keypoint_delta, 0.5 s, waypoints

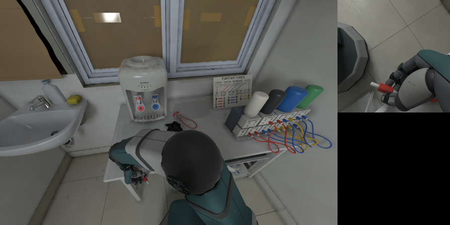R -129 642 212, 66 73 17, -65 67 -37, 10, tips 15 34 124, 21 60 125, 4 57 126. Base. Camera 1397, 0 66 75, 100 0 0

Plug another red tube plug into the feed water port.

R500500500494507496506493504t501509498i499495499m500499499 B500500500
